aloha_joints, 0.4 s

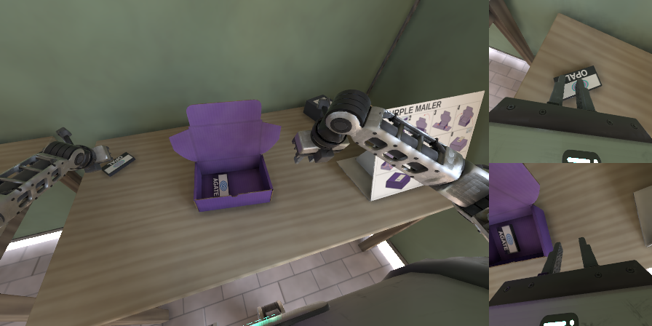R joints 26 56 -28 127 49 -97 51, 409 -277 952, 34 -4 -94, -11 -99 0, 32. L joints 56 35 -65 49 42 -38 36, 678 368 844, 66 12 -74, 19 -98 0, 21. Torso joints 459. Base. Head -15 49. Camera 115 -20 1329, 64 -17 -75, -26 -97 0
[0.979, 0.610, -1.127, 0.861, 0.740, -0.666, 0.627, 0.19, 0.448, 0.973, -0.491, 2.210, 0.863, -1.692, 0.887, 0.29, 0.459, 0.000, 0.000, 0.000, -0.262, 0.849]

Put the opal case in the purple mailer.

[0.950, 0.539, -1.126, 0.727, 0.742, -0.575, 0.591, 0.19, 0.448, 0.973, -0.491, 2.210, 0.863, -1.692, 0.887, 0.29, 0.459, 0.000, 0.000, 0.000, -0.261, 0.848]
